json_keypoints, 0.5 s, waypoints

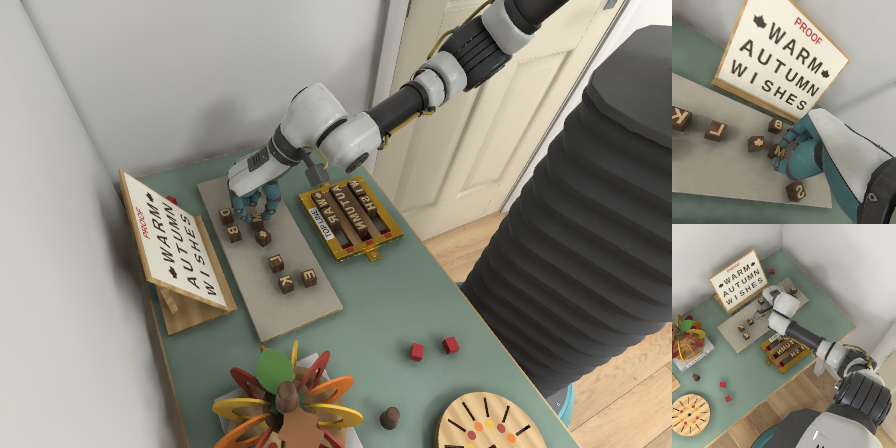R 435 -479 37, 1 0 -100, 84 -55 1, 7, tips 15 30 125, 15 62 127, 6 43 74, -10 40 66, -22 39 59. Base. Camera 707 -90 597, -50 -38 -78, -68 73 8
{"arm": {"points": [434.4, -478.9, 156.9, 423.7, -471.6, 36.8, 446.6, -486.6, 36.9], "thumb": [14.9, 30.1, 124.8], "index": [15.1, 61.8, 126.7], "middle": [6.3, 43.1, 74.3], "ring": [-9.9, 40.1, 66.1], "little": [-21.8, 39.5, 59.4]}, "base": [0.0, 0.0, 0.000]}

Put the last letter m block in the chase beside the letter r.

{"arm": {"points": [435.7, -479.0, 172.9, 426.6, -473.5, 53.0, 443.3, -484.4, 52.9], "thumb": [16.7, 44.1, 120.4], "index": [17.4, 49.0, 121.8], "middle": [6.3, 43.3, 70.4], "ring": [-9.9, 40.1, 62.0], "little": [-20.8, 39.5, 56.4]}, "base": [-0.1, -0.2, 0.001]}
